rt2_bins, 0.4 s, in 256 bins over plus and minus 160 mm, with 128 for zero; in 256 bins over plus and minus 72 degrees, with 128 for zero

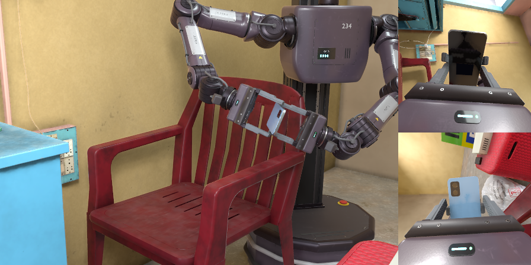R 464 -332 774, 60 74 -30, -2 -36 -93, 88. L 449 -309 766, -21 -91 37, 2 37 93, 75. Camera 1723 -757 1056, -96 16 -24, 17 99 0

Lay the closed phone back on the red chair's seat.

0 128 128 129 128 128 128 70 128 128 128 128 128 128 104
